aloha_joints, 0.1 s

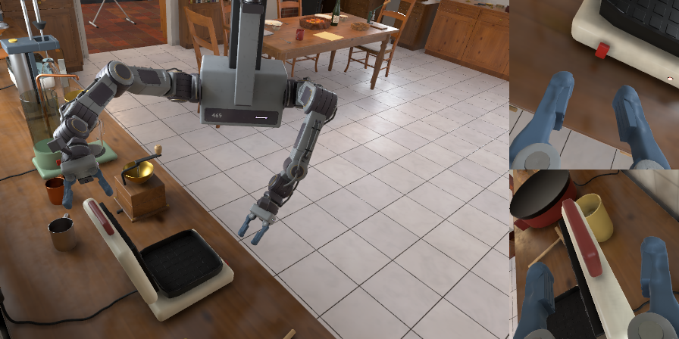R joints 124 42 26 54 -13 -29 138, 639 -362 1236, 84 39 -39, 35 -92 -17, 72. L joints 114 0 18 94 -16 21 138, 504 19 992, 59 -53 -61, -67 -74 -1, 33. Torso joints 577. Camera 1316 -87 1791, -82 10 -56, 6 99 9
[1.983, 0.004, 0.316, 1.639, -0.276, 0.359, 2.416, 0.46, 2.156, 0.732, 0.456, 0.947, -0.234, -0.511, 2.407, 1.00, 0.577]

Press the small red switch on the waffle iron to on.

[2.150, 0.047, 0.300, 1.818, -0.291, 0.367, 2.424, 0.96, 2.435, 0.843, 0.315, 1.201, -0.166, -0.497, 2.343, 1.00, 0.575]
